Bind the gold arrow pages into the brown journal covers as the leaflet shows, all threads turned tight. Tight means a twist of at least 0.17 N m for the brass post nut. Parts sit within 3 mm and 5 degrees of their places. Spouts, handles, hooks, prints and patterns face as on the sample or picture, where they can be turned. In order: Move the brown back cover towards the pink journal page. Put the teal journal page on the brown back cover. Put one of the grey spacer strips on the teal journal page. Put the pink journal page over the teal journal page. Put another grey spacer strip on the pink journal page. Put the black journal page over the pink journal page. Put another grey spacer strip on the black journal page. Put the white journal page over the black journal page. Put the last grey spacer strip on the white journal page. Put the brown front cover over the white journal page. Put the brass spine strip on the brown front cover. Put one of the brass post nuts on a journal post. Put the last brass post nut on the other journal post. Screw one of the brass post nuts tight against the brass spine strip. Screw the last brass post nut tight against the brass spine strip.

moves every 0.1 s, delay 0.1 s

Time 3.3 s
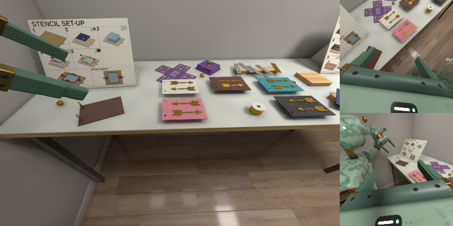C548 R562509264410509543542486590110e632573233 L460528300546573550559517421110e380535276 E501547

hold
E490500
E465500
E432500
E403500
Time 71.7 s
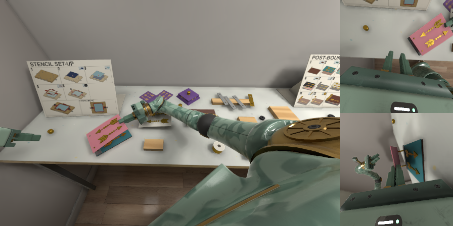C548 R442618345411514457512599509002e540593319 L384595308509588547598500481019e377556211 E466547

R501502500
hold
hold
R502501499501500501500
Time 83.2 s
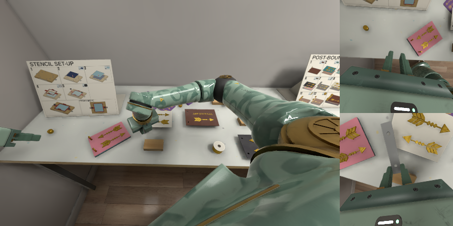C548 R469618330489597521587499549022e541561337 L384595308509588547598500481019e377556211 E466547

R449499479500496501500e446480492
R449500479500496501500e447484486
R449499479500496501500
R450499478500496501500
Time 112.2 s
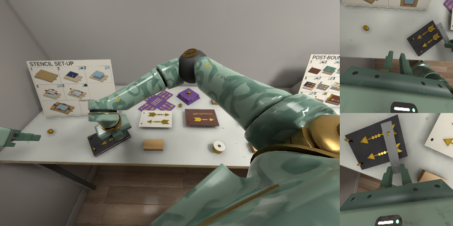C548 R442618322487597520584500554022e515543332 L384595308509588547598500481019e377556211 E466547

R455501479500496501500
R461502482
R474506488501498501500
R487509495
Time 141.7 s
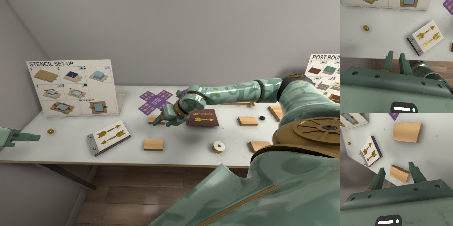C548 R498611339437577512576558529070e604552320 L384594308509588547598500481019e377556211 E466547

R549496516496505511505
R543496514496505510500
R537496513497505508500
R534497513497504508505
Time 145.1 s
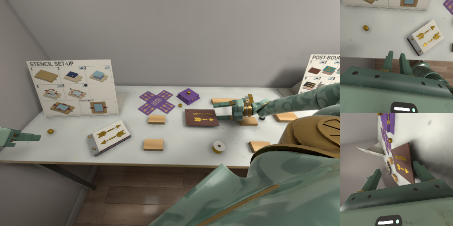C548 R563619362410536525537593498088e618543304 L384595308509588547598500481019e377556211 E466547

R488501500
R494501500
R498500500
hold
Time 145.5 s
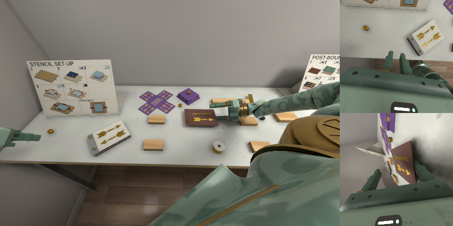C548 R559620362410536525537593498088e618543305 L384595308509588547598500481019e377556211 E466547

R500499499500500500460
R500499499500500500460
R500499500500500500460
R500500500500500500460
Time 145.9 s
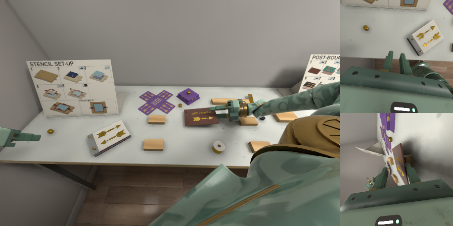C548 R559620362410536525537593498043e618543305 L384595308509588547598500481019e377556211 E466547

R500500500500500500460
R501500499500500500488
hold
R501501500
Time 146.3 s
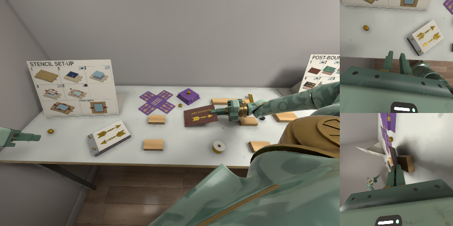C548 R559620362410535525536593498002e618543306 L384595308509588547598500481019e377556211 E466547

hold
hold
R504491499
R504481499
R490472498500498500500e508489488 Le500500501
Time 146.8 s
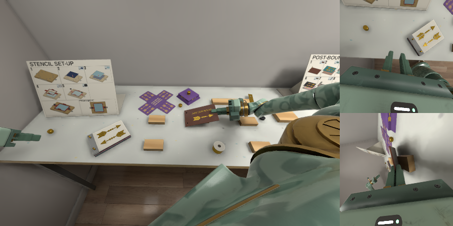C548 R560616362410537525537593498002e620542302 L384595308509588547598500481019e377556211 E466547

R472470496500494502500e503492496
R457479495499492503500
R449489494499491503500
R446497493499490503500
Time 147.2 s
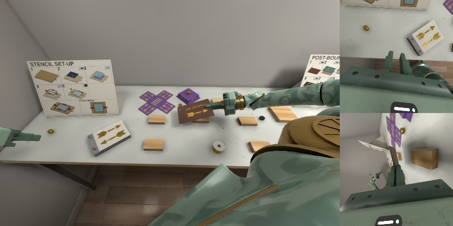C548 R544608361407534516535594501002e619541304 L384595308509588547598500481019e377556211 E466547

R446500493499490503500
R445501493499490503500
R445501493499491502500
R446501493499491502500
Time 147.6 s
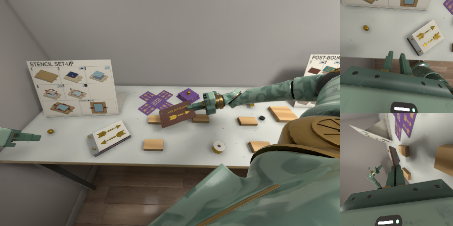C548 R520608358405531501531595504002e609546316 L384595308509588547598500481019e377556211 E466547

R447501493500491503500
R446501494500490503500
R447502494499490502500
R446501493499491502500e458510525
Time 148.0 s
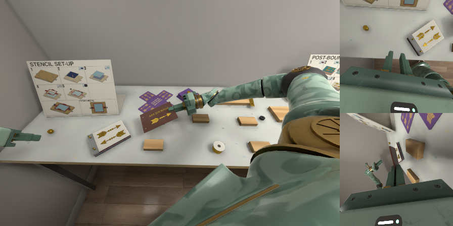C548 R496609356405527486526596507002e595552327 L384595308509588547598500481019e377556211 E466547

R447501493499491502500
R447501494499491502500
R447502494499491502500
R447502493500491503500
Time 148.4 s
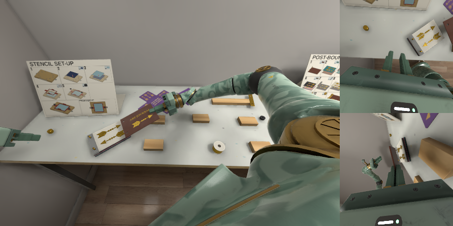C548 R473609354407524473522597509002e574556336 L384595308509588547598500481019e377556211 E466547

R447501493500491503500
R450502493499492502500
R456503493499493501500
R469507492500496501500e464508497
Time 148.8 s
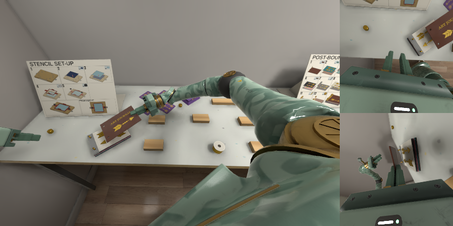C548 R452611351410520460517598510002e551562338 L384595308509588547598500481019e377556211 E466547

R482510492
R493507495
hold
hold
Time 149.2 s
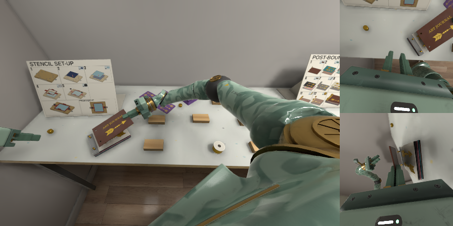C548 R446614349411520460517598511002e546564337 L384595308509588547598500481019e377556211 E466547

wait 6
R501499500
hold
hold
hold
R495500493500501500500
R489501488501503500500
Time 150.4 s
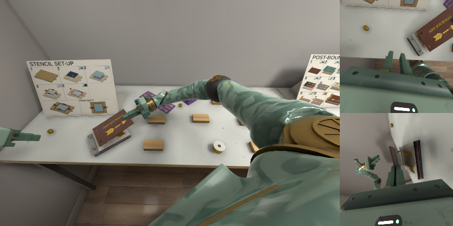C548 R447614349411520460517598511002e546564337 L384595308509588547598500481019e377556211 E466547

R486502486
R487502489
R491503492500500499500
R496504496
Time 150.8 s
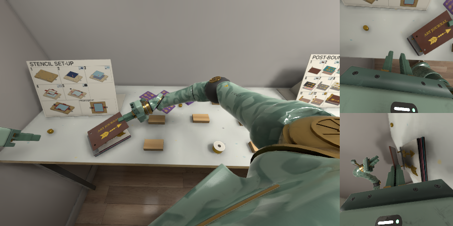C548 R441615344410521462518598511002e544565336 L384595308509588547598500481019e377556211 E466547

R499504498
R499504499
R499504499
R499505499
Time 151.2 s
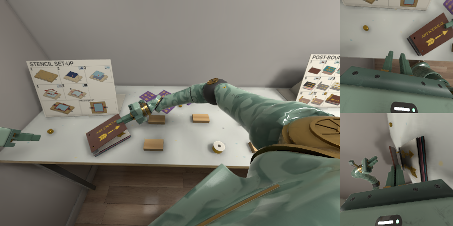C548 R440616343410520462517598511002e543567336 L384595308509588547598500481019e377556211 E466547

hold
hold
hold
R500503499
R499505499
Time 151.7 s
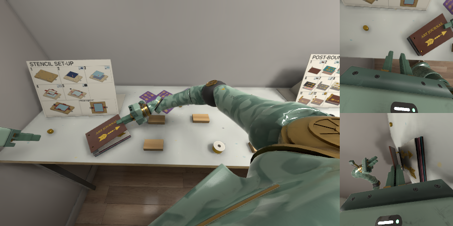C548 R440617343409519462517598511002e543568335 L384595308509588547598500481019e377556211 E466547

hold
hold
hold
hold
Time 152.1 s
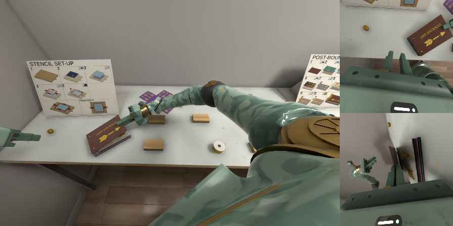C548 R439618343410521462518598511002e542568335 L384595308509588547598500481019e377556211 E466547

hold
R502498501501500499500
R503496501503500498500
R502496501503500497500
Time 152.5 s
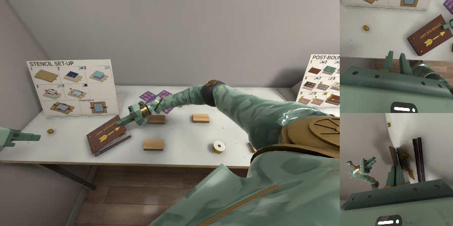C548 R440618343410523463519597513002e543566336 L384595308509588547598500481019e377556211 E466547

R501498501502500497500
R500499500
R501499500502500498510
hold
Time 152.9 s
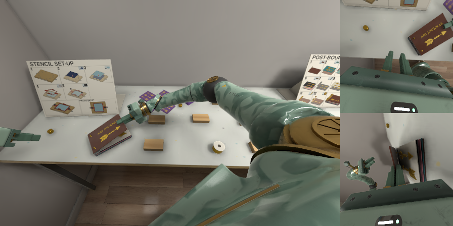C548 R440617344411526463522596515002e544564337 L384595308509588547598500481019e377556211 E466547

R500499499
hold
R500500499500500500515
R500500499
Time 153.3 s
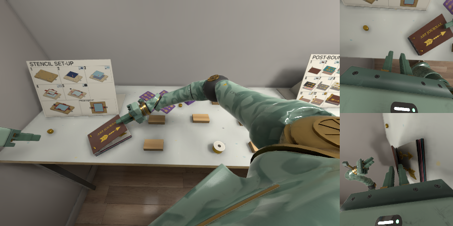C548 R440617343411528464524596516026e544564337 L384595308509588547598500481019e377556211 E466547

R499499499500500500519
R499499499
R499499499500500500514
R500500499
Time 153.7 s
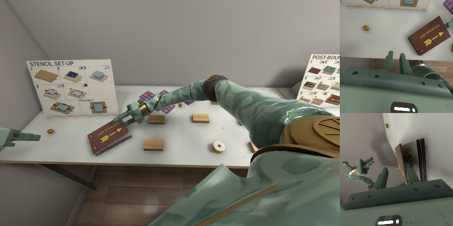C548 R439617343411528464524596516059e543564337 L384595308509588547598500481019e377556211 E466547

hold
hold
hold
R507499504
R513497509
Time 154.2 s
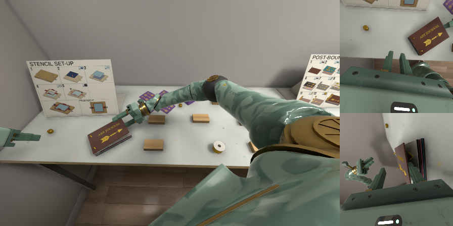C548 R440617344411528464524596516060e544564337 L384595308509588547598500481019e377556211 E466547

R516490512
R517483511
R524479511500501497500
R532479511501503495500e531470507
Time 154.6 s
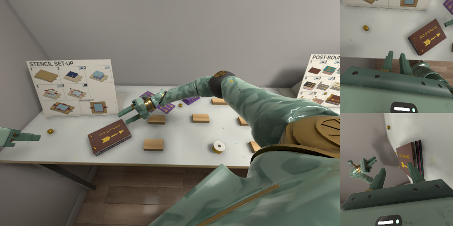C548 R449611349411530465525595516060e552558339 L384595308509588547598500481019e377556211 E466547

R542487512501505492500
R549498512502506490497
R553504512502506489500
R553504512502506489500
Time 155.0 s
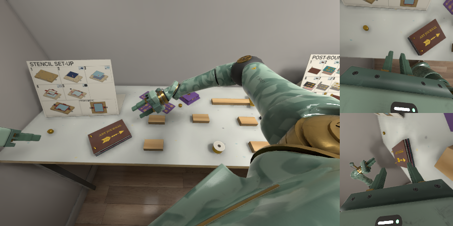C548 R468609354413542473539591515057e569547339 L384595308509588547598500481019e377556211 E466547

R553504512502506488500
R553504512502506488500
R553504512502506488500e538489485
R554504512502506489496e539495482
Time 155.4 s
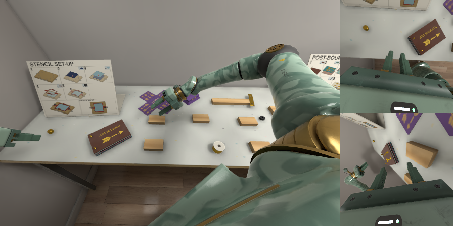C548 R491611358419556483555583513057e585540334 L384595308509588547598500481019e377556211 E466547

R554504513502507489500e536498481
R554504513502507488500e535501479
R553504513502506488500e532504478
R554504513502506488497e530504477
